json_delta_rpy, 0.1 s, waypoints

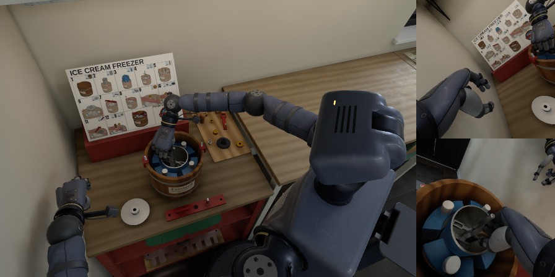R 588 -15 150, -1 6 -100, -37 93 6, 5, tips 15 32 124, 16 62 125, 6 43 72, -10 39 63, -21 40 58. L 590 314 296, 29 -18 -94, -80 49 -34, 32, tips 14 -24 124, 24 -70 125, 6 -71 125, -10 -40 66, -21 -39 60. Base. Camera 105 395 1063, 36 -51 -78, -77 -64 6

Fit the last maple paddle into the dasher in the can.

{"right": {"position": {"x": 0.0, "y": 0.0, "z": 4.0}, "rotation": {"roll": -0.2, "pitch": 0.4, "yaw": 0.0}, "thumb": {"thumb_x": 0.0, "thumb_y": 0.0, "thumb_z": 0.1}, "index": {"index_x": -0.5, "index_y": -1.3, "index_z": 0.0}, "middle": {"middle_x": 0.6, "middle_y": 0.6, "middle_z": 1.8}, "ring": {"ring_x": 0.0, "ring_y": 0.0, "ring_z": 2.4}, "little": {"little_x": 0.1, "little_y": -0.2, "little_z": 1.7}}, "left": {"position": {"x": -0.2, "y": 0.4, "z": -0.1}, "rotation": {"roll": 0.2, "pitch": 0.2, "yaw": -0.4}, "grip": 0.34, "thumb": {"thumb_x": 0.1, "thumb_y": -0.1, "thumb_z": 0.0}, "index": {"index_x": 0.0, "index_y": -0.9, "index_z": -0.1}, "middle": {"middle_x": 0.0, "middle_y": 0.1, "middle_z": 0.0}, "ring": {"ring_x": 0.0, "ring_y": 0.0, "ring_z": 0.1}, "little": {"little_x": -0.6, "little_y": -0.1, "little_z": -0.6}}}
